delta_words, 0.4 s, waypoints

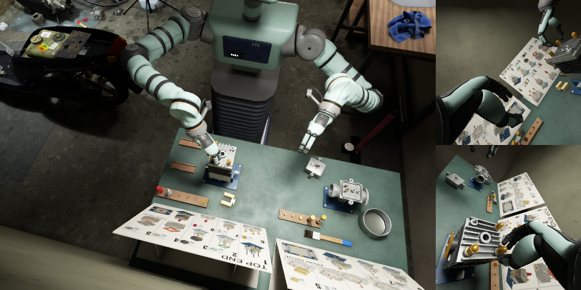R -29 761 354, -1 100 0, 61 1 -79, 17, tips 13 25 104, 20 55 105, 5 55 105. L 263 727 373, -23 90 -37, 46 43 78, 37, tips 12 -14 105, 17 -64 105, 4 -64 106. Base. Camera 969, -1 89 46, 100 1 0

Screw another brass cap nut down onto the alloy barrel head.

R right 1 down 2 near 2 ccw 45 close 11t500504500i500496500m500493500 L near 1 tipaway 0 close 1t500500500i500500500m500500500 B500500500
